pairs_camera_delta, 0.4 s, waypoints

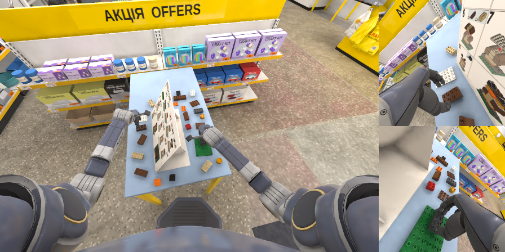R 76 71 807, 0 55 83, -10 -83 55, 33, tips 15 23 124, 24 71 125, 6 71 125, -10 40 66, -22 39 60. L -312 -18 844, 0 55 83, 28 80 -53, 46, tips 15 -16 125, 24 -78 125, 6 -77 125, -10 -40 66, -21 -39 60. Base. Head 0 56. Camera 1514, 0 -56 -83

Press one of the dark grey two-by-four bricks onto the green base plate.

R: position x=+0 y=+8 z=+7 rotation rx=-0.5 ry=+0.2 rz=+0.4 grip=+2 thumb thumb_x=+0 thumb_y=+0 thumb_z=+0 index index_x=+0 index_y=+0 index_z=+0 middle middle_x=+0 middle_y=+0 middle_z=+0 ring ring_x=+0 ring_y=+1 ring_z=+0 little little_x=+0 little_y=+0 little_z=+0 | L: position x=+0 y=+0 z=+0 grip=+1 thumb thumb_x=+0 thumb_y=+0 thumb_z=+0 index index_x=+1 index_y=+0 index_z=+0 middle middle_x=+0 middle_y=+0 middle_z=+0 ring ring_x=+0 ring_y=+1 ring_z=+0 little little_x=+0 little_y=+0 little_z=+0
